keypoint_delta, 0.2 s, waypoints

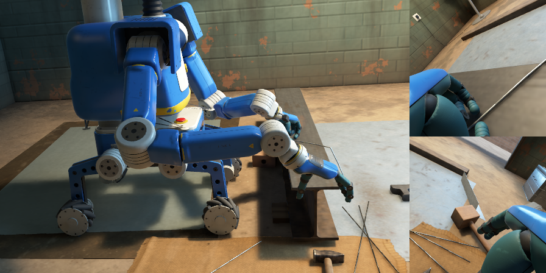R 260 536 1010, 12 96 26, 97 -5 -24, 96, tips 15 -12 123, 21 104 125, 4 106 125. L 281 585 1532, 16 99 3, -69 13 -71, 6, tips 18 -32 106, 18 -62 108, 6 -43 75. Base. Camera 784, -3 33 94, 100 8 0

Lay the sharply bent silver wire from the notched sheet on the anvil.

R500500500500500499500500501t500500500i500502500m500499500 L500505501499500496504499502t500500500i500501500m500500499 B500499500
